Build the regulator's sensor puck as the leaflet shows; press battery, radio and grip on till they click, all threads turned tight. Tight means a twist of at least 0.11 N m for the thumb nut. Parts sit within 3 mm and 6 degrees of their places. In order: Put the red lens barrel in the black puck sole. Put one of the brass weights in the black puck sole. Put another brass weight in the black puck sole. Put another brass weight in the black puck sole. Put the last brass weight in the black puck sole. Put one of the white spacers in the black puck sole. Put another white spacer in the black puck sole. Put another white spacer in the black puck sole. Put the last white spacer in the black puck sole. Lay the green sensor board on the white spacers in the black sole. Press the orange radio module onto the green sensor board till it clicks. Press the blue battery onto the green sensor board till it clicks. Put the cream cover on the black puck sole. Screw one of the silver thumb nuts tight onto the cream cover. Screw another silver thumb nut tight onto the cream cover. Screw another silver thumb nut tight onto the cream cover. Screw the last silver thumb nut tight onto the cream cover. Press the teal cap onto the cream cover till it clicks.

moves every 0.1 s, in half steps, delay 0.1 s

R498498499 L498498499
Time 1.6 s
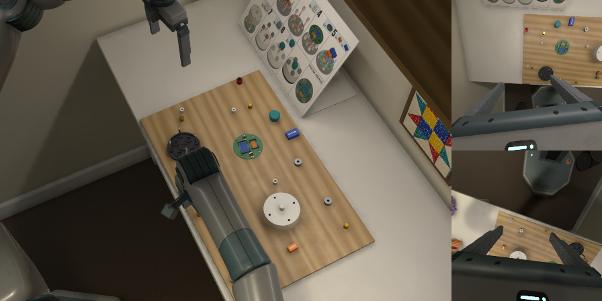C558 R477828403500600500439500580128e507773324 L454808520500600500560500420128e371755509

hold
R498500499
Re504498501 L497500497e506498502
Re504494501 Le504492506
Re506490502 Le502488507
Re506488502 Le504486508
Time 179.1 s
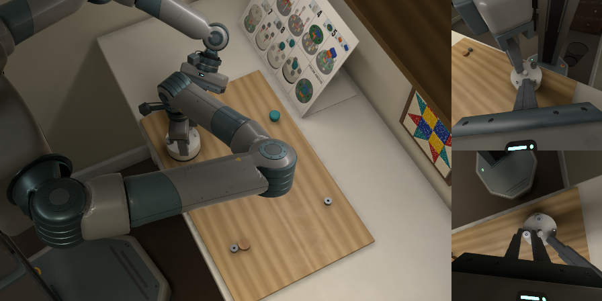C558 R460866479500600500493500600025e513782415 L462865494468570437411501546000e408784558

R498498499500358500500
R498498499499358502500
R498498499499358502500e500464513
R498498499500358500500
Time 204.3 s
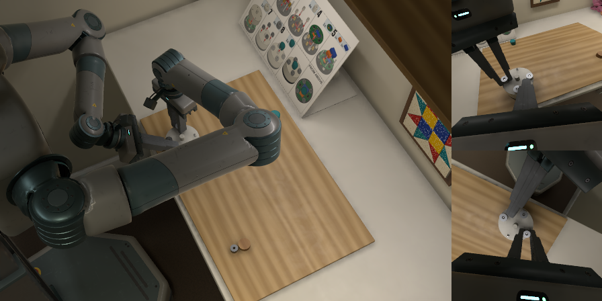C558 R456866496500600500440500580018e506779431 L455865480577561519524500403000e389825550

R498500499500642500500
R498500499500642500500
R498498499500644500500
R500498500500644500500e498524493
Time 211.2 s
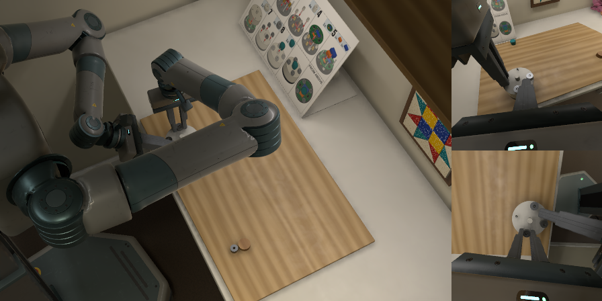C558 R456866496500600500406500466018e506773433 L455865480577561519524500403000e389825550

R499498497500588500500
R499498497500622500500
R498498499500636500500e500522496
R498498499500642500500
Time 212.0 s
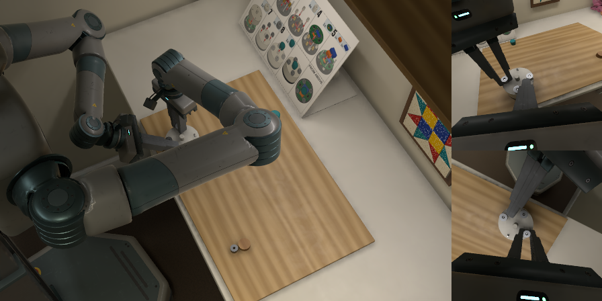C558 R456866496500600500440500580018e506778431 L455865480577561519524500403000e389825550

R498498499500644500500
R498498499500642500500e498526493
R498498499500642500500
R498498499500642500500
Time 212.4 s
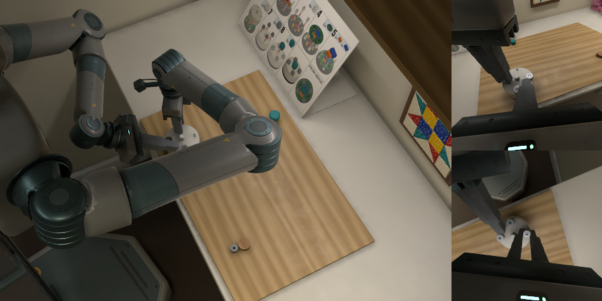C558 R456866496500600500517500599018e506783430 L455865480577561519524500403000e389825550

R498498499500642500500
R500498500500642500500
R500498500500642500500
R500498500500642500500
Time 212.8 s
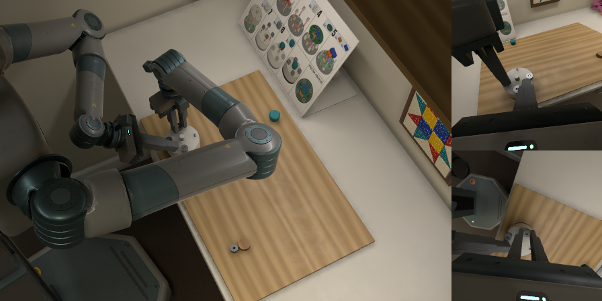C558 R456866496500600500583500556018e506788429 L455865480577561519524500403000e389825550

R500498500500642500500
R500498500501644498500
R500498500499644497500e491534495
R500498500499642497500
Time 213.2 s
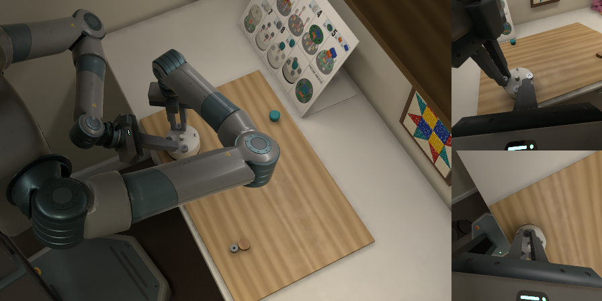C558 R456866496500600500598500479018e504794427 L455865480577561519524500403000e389825550

R501498498498642499500
R501498498501642498500
R501498498501642498500
R499498497501642498500
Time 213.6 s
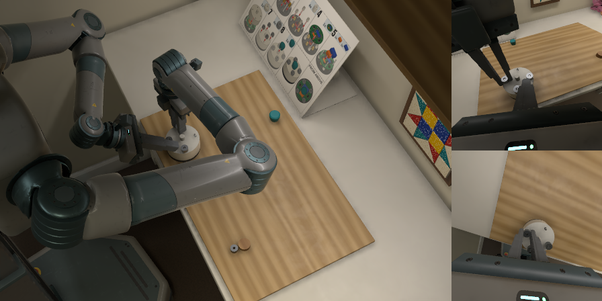C558 R456866496500600500552500415018e503800426 L455865480577561519524500403000e389825550

R499498497498642499500e484538496
R499498497498642499500
R497498497498636499500
R497498497498598499500
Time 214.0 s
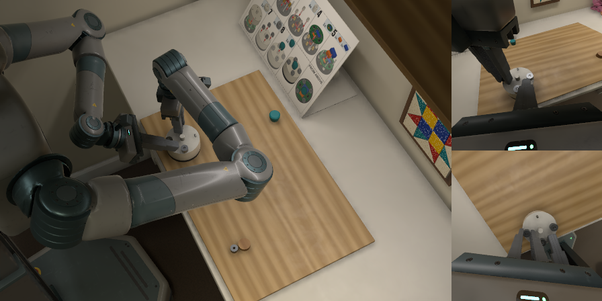C558 R456866496500600500475500403018e500807425 L455865480577561519524500403000e389825550

R497498497500554500500
hold
hold
hold
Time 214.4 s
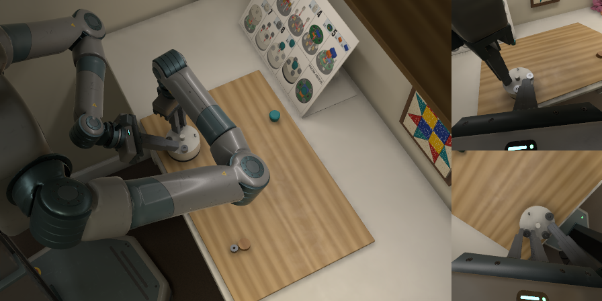C558 R456866496500600500444500417018e498811424 L455865480577561519524500403000e389825550

hold
R499500497500500500510
R499500497500500500507
hold
hold
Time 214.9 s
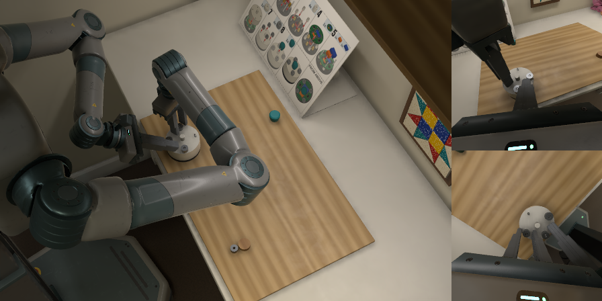C558 R456866496500600500444500417025e498811424 L455865480577561519524500403000e389825550

R498498499500474500500
R498498499500432500500
R499498497500392500500
R501498498500368500500
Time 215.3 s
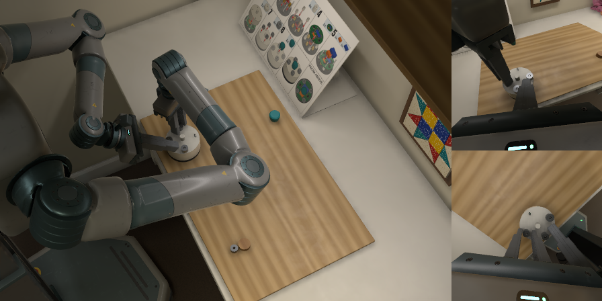C558 R456866496500600500455500411025e499810424 L455865480577561519524500403000e389825550

R501498498499360502500
R500498500499358502500
R498498499499358502500
R498498499502358501500
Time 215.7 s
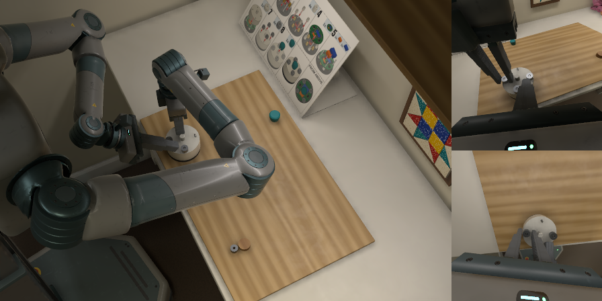C558 R456866496500600500529500404025e502803426 L455865480577561519524500403000e389825550

R498498499502358501500
R500498500502358501500e512456507
R500498500500358500500
R500498500500358500500
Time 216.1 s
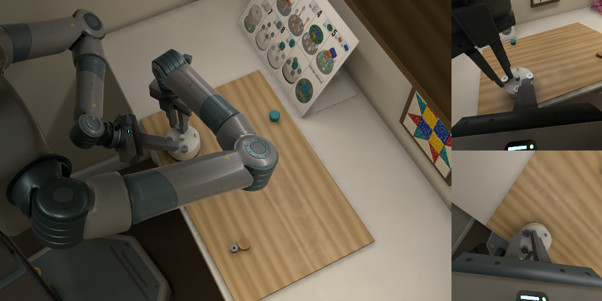C558 R456866496500600500589500455025e504797427 L455865480577561519524500403000e389825550

R499498497499358502500
R498498499499358502500
R499498497499358502500
R498498499500358500500
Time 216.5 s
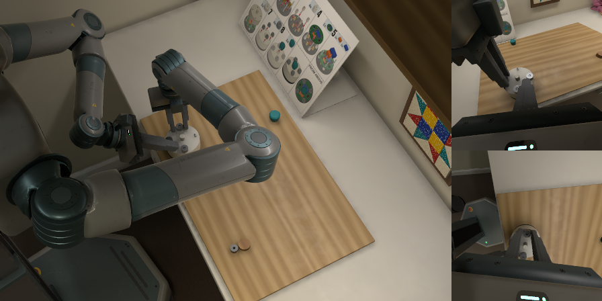C558 R456866496500600500594500533025e505790428 L455865480577561519524500403000e389825550

R500498500502358501500
R500498500502358501500
R499498497499358502500
R499498497500356500500e503464510
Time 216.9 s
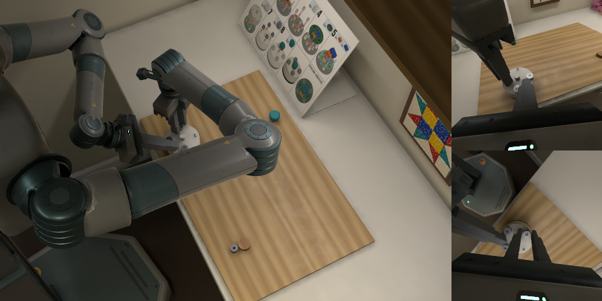C558 R456866496500600500542500591025e506785429 L455865480577561519524500403000e389825550

R498500499500356500500
R500498500500358500500
R498498499499358502500
R499498497500358500500
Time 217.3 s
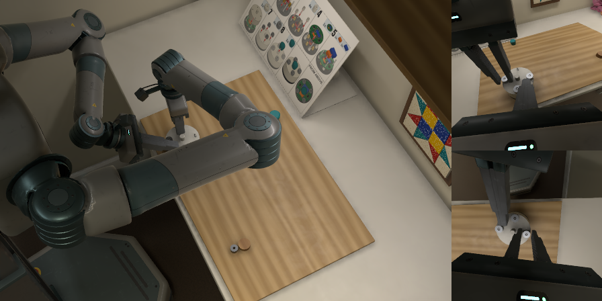C558 R456866496500600500463500593025e506780431 L455865480577561519524500403000e389825550

R498498499500358500500
R499500497500358500500
R498498499500358500500
R498498499500358500500
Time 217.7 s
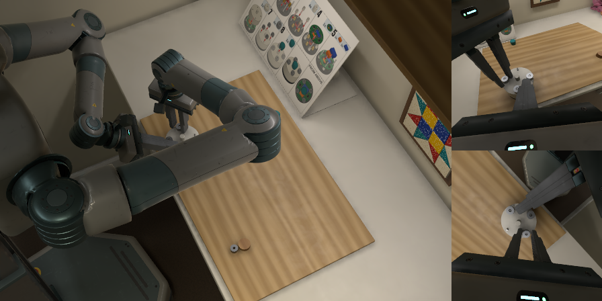C558 R456866496500600500407500537025e506776432 L455865480577561519524500403000e389825550

R499498497500382500500
R501498498500424500500
hold
hold
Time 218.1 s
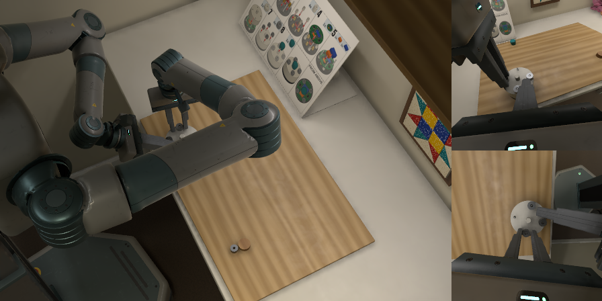C558 R456866496500600500405500470025e506773433 L455865480577561519524500403000e389825550

hold
hold
R498500499500500500488
hold
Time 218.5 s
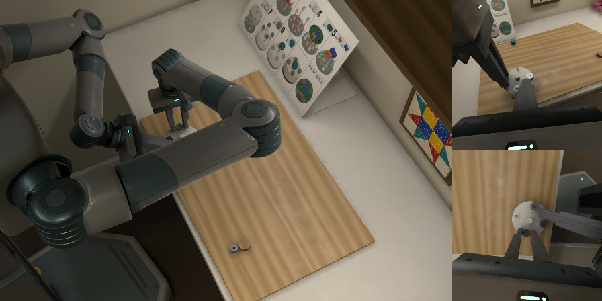C558 R456866496500600500406500465025e506773433 L455865480577561519524500403000e389825550

hold
hold
R498500499500508500500
R498500499500544500500e500502500
R499500497500588500500
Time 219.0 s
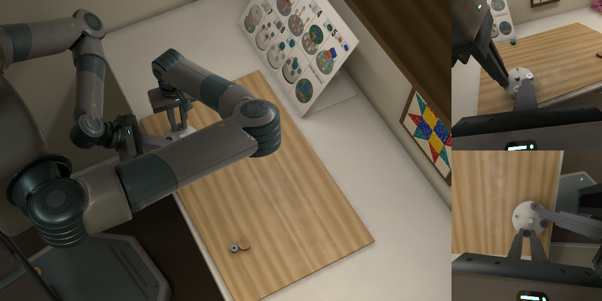C558 R456866496500600500406500466018e506773433 L455865480577561519524500403000e389825550

R499500497500620500500
R499500497500634500500
R499500497500638500500
R498500499500640500500
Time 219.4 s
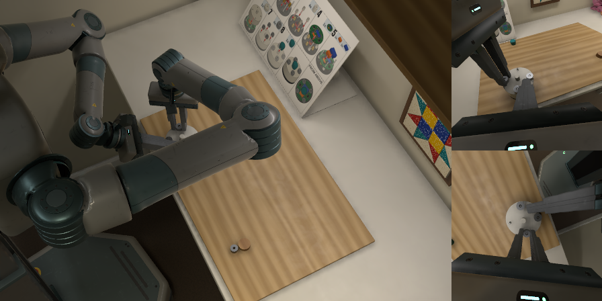C558 R456866496500600500402500521018e506775433 L455865480577561519524500403000e389825550

R498498499500640500500
R498498499500640500500
R498498499500640500500
R498500499500640500500
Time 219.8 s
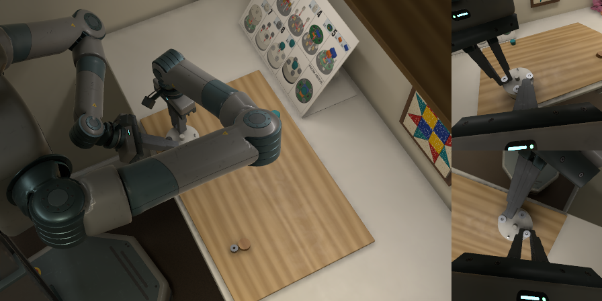C558 R456866496500600500446500584018e506779431 L455865480577561519524500403000e389825550

R498498499500640500500
R498498499500640500500e498524495
R499498497500640500500
R498498499500640500500
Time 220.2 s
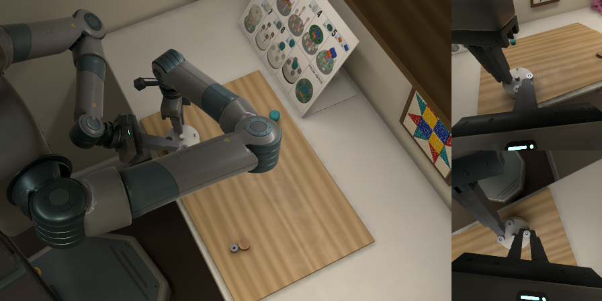C558 R456866496500600500523500597018e506784430 L455865480577561519524500403000e389825550

R498498499500640500500
R498498499500640500500
R498498499500640500500
R498498499500640500500
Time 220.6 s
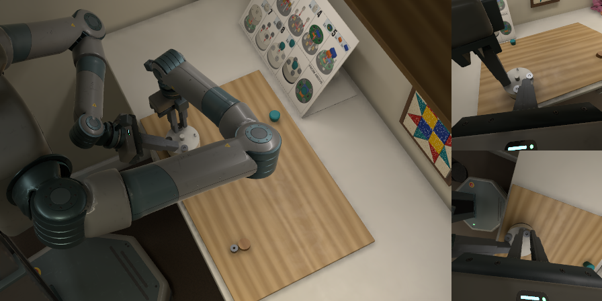C558 R456866496500600500585500552018e505788429 L455865480577561519524500403000e389825550

R498498499500640500500
R498498499500640500500
R499498497500640500500
R499498497500640500500
